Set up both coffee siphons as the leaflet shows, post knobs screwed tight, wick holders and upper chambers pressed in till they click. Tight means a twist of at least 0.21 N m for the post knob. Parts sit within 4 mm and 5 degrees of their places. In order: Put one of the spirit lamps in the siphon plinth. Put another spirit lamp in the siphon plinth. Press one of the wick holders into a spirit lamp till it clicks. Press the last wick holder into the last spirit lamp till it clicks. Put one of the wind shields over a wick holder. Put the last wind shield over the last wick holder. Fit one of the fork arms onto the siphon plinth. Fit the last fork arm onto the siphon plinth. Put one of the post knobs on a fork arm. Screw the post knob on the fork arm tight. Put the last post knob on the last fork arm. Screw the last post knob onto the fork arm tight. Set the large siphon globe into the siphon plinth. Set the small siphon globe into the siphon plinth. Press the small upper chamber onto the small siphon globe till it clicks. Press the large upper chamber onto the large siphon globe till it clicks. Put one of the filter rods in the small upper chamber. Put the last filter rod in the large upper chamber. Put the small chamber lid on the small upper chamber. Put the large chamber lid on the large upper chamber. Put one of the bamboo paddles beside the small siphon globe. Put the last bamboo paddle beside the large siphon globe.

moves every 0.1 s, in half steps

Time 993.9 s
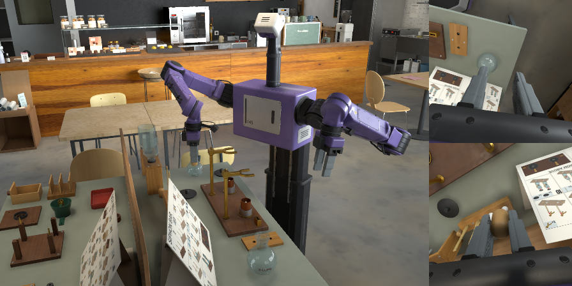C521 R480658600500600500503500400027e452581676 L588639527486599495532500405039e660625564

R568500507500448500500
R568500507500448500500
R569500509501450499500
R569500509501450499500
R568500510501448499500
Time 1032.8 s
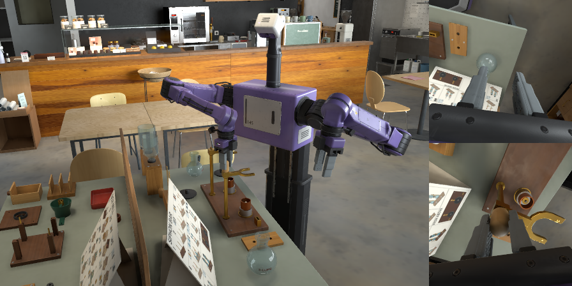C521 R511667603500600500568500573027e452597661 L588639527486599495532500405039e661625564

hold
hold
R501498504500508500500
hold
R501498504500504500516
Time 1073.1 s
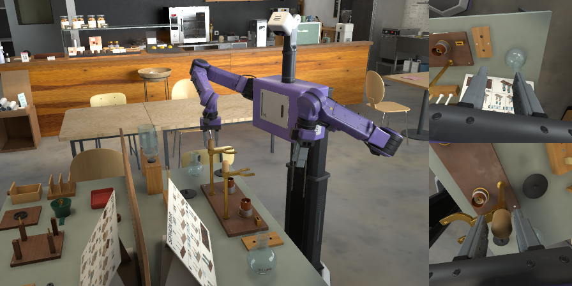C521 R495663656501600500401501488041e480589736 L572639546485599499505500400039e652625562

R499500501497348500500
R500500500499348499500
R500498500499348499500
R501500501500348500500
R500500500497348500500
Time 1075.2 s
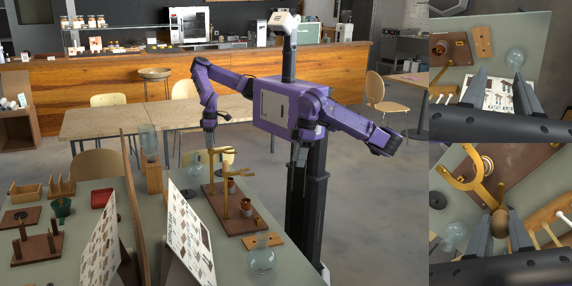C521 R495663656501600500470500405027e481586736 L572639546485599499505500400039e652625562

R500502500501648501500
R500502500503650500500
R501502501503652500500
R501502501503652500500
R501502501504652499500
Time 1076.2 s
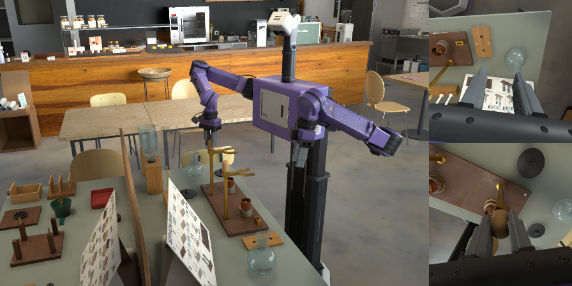C521 R494663656500600499428500569027e480590737 L572639546485599499505500400039e652625562

R504502502503652497500
R504502502503652497500
R504502502501650499500e493524504
R506502500501650499500
R506502500501650499500
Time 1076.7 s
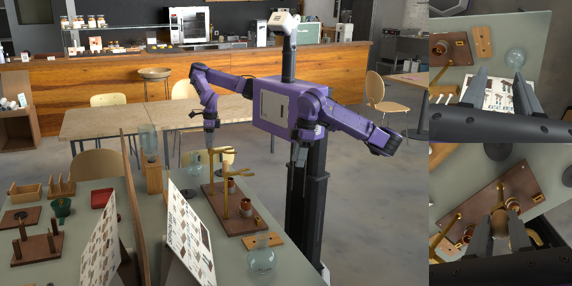C521 R494663656500600500521500598027e479593737 L572639546485599499505500400039e652625562

R506502500501652499500
R506502500501652499500
R504502499500652497500
R504502499500650497500
R504502499500644497500
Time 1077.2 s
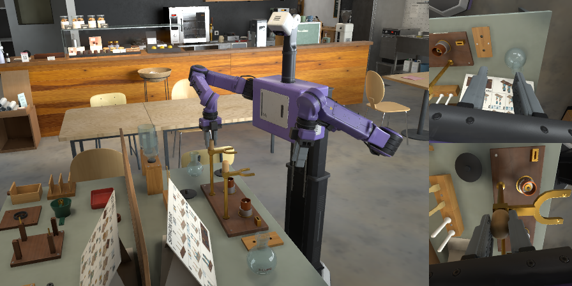C521 R494663656500600500594500533027e478596737 L572639546485599499505500400039e652625562

R504502499500606497500
R503502497500562497500
hold
hold
hold
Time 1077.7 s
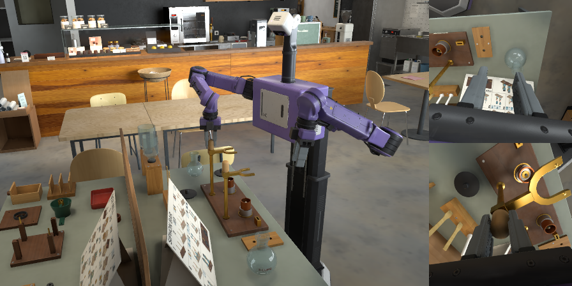C521 R494663656500600500600500496027e477598737 L572639546485599499505500400039e652625562

hold
R503502497500500497513
hold
hold
hold
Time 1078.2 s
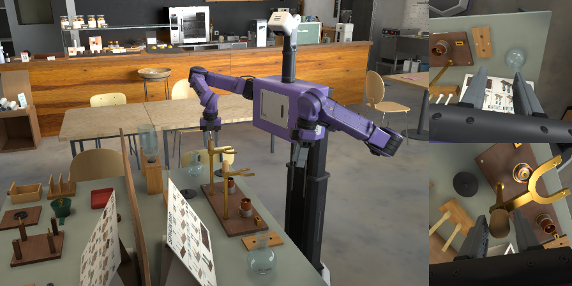C521 R495664656501600500600499496040e477598737 L572639546485599499505500400039e652625562

R500498500500492500500
R500498503500454500500
R500498500500410500500
R500500500499374499500
R500500500497358500500
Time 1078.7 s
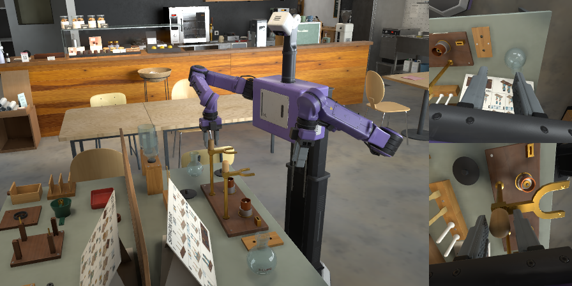C521 R495664656501600500591499541040e478597737 L572639546485599499505500400039e652625562

R500500500497352500500
R500500500497350500500
R500500500500348500500
R500500500500348500500
R500498500499348501500
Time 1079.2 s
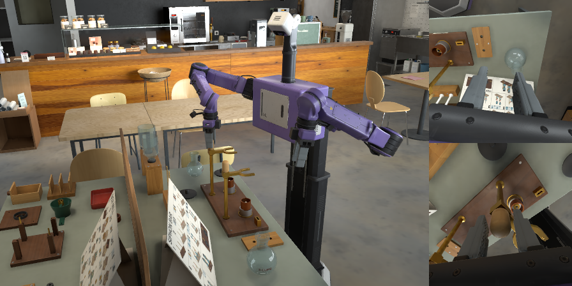C521 R495664656501600500513500599040e478593737 L572639546485599499505500400039e652625562

R500500500499350499500
R501500501499350499500
R500500500499350499500
R500500500497348500500
R500498500497348500500
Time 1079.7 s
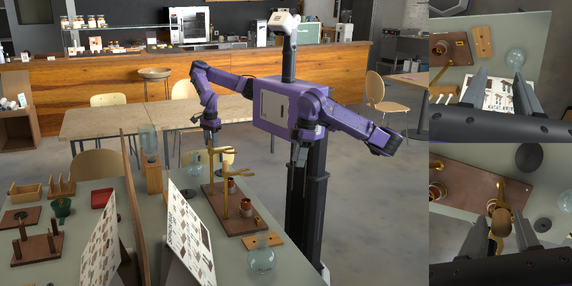C521 R495664656501600500422501563040e479590736 L572639546485599499505500400039e652625562

R500500500497348500500
R500500500500350500500
R500500500500350500500
R499500501500350500500
R499500501499348499500
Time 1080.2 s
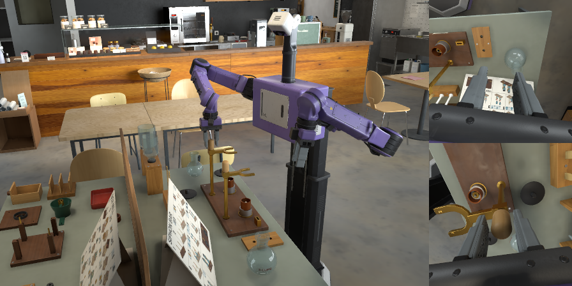C521 R495664656500600500406501467040e480588736 L572639546485599499505500400039e652625562

R500500500499348499500
R501500501499348499500
R501500501499350499500
R500500500499350499500
R500498500497356500500
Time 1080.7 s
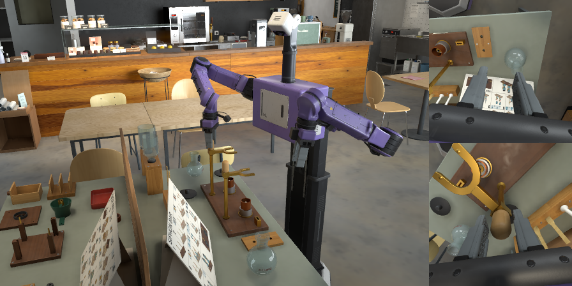C521 R495664656501600500479500402040e481586736 L572639546485599499505500400039e652625562

R500500500499394499500
R500500500500438500500
hold
hold
hold
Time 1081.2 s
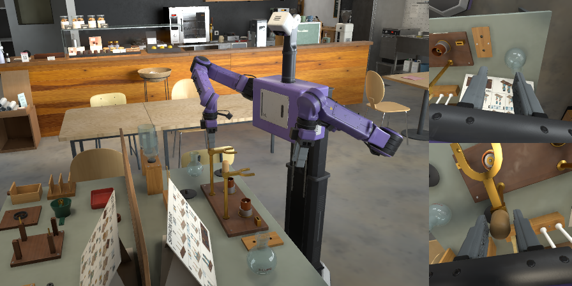C521 R495664656501600500516500401040e481585735 L572639546485599499505500400039e652625562

hold
R501500501500500500460
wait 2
R500500500
R500500500500508500500
R500500500500544500500
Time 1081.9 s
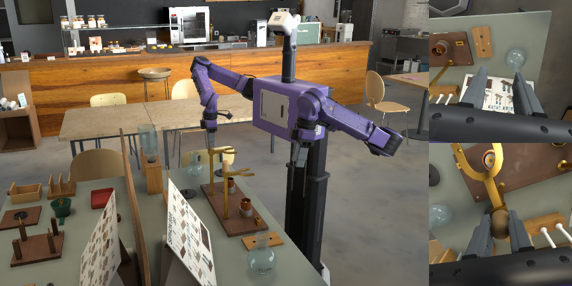C521 R495664656501600500515500401026e481585735 L572639546485599499505500400039e652625562

R500500500500588500500e496512504
R500500500500622500500
R500500500500640500500
R500500500501646501500
R500500500501648501500
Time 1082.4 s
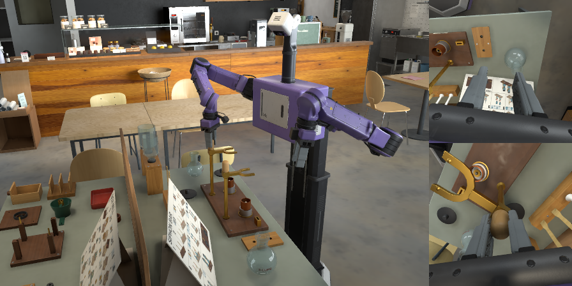C521 R495664656501600500445500417026e481587736 L572639546485599499505500400039e652625562

R501500501503648500500
R501500501503648500500
R501498501503648500500
R503498503503648500500
R503498503504648499500
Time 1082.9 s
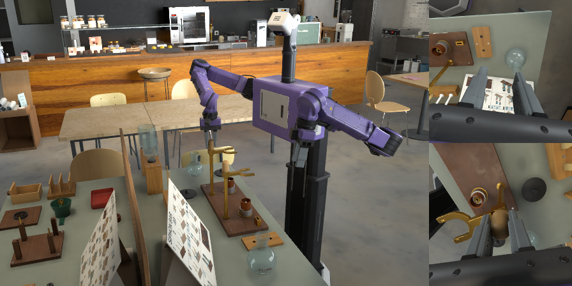C521 R494664655500600499400500502026e480589737 L572639546485599499505500400039e652625562

R503498503504648499500
R503498503504648499500
R504498502503648497500
R504498502501648499500e494518500
R504498502501648499500
